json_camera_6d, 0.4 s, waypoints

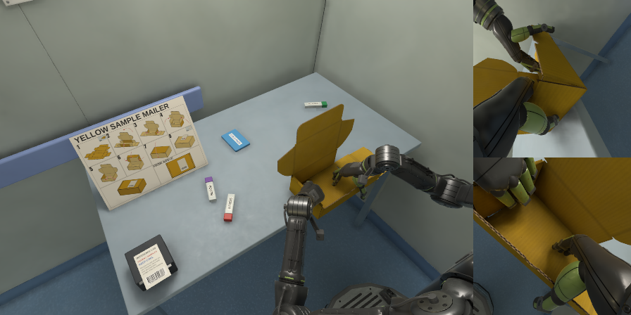R 415 118 1037, 18 76 62, -65 -38 66, 96, tips 16 -8 122, 21 104 125, 4 107 125, -13 107 121, -28 104 102. L 249 156 1016, -14 24 96, -85 47 -25, 5, tips 12 -37 124, 21 -57 125, 4 -58 124, -12 -58 122, -28 -59 109. Base. Camera 1687, -5 -66 -75
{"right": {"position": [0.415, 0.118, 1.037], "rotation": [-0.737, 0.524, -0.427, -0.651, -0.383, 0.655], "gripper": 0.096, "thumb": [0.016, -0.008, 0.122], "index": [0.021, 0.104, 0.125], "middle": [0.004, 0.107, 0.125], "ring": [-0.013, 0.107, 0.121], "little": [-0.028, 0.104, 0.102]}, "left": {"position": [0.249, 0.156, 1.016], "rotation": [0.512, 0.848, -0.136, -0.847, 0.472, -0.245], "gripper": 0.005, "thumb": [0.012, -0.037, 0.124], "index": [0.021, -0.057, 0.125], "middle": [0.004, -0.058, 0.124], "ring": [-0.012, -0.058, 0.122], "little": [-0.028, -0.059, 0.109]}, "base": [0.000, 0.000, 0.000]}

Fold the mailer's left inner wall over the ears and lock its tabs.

{"right": {"position": [0.417, 0.129, 1.047], "rotation": [-0.740, 0.516, -0.431, -0.641, -0.348, 0.684], "gripper": 0.096, "thumb": [0.016, -0.008, 0.123], "index": [0.021, 0.106, 0.124], "middle": [0.006, 0.109, 0.126], "ring": [-0.013, 0.106, 0.121], "little": [-0.028, 0.104, 0.102]}, "left": {"position": [0.251, 0.165, 1.027], "rotation": [0.513, 0.845, -0.150, -0.847, 0.470, -0.248], "gripper": 0.000, "thumb": [0.018, -0.051, 0.119], "index": [0.021, -0.052, 0.123], "middle": [0.004, -0.056, 0.123], "ring": [-0.012, -0.056, 0.121], "little": [-0.029, -0.059, 0.109]}, "base": [0.000, 0.000, 0.000]}
